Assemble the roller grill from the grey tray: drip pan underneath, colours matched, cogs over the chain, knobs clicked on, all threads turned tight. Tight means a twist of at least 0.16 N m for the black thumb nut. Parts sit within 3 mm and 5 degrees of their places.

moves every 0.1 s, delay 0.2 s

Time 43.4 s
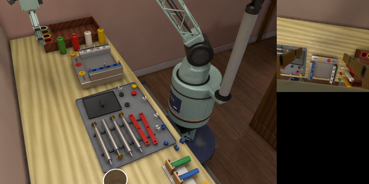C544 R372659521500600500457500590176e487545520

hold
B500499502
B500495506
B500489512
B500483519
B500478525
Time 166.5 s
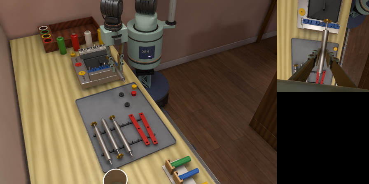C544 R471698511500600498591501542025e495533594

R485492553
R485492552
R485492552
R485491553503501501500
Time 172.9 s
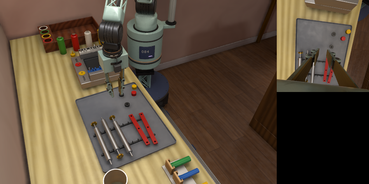C544 R474708467500600502591499541036e493555563

R511512444
R511513444
R511516446
R509522452
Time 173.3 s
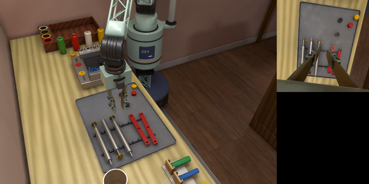C544 R478712444500600503591499542036e495571547

R507526461
R505528473
R504526484
R502521493497499500500
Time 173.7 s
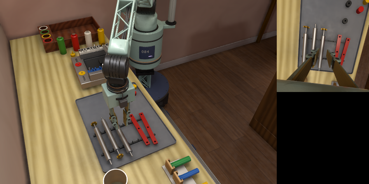C544 R482720425500600503591499542036e496590533

R500513497
R500506500498500500500
hold
R500500500
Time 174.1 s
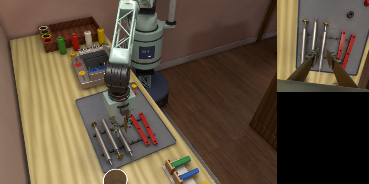C544 R482728422500600501590499543036e497596529

hold
R500501500
hold
hold
hold
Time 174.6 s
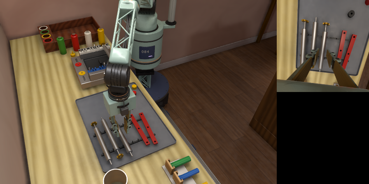C544 R482728422500600500590500543036e497595529

R500504499500499500504
R501509499
R501514499500499500500
R501515500500499500500
R501512500
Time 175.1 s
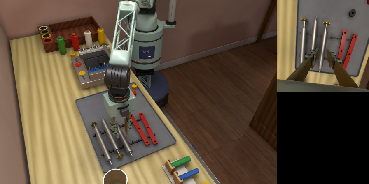C544 R483730422500600500590500544040e497596529

R501508500
R500503500
hold
hold
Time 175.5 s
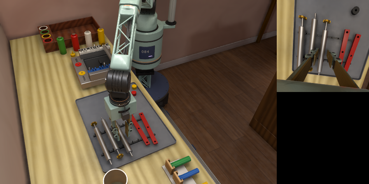C544 R483735422500600500590500544040e497599527

R500499499500500500474
hold
R500500500
hold
hold
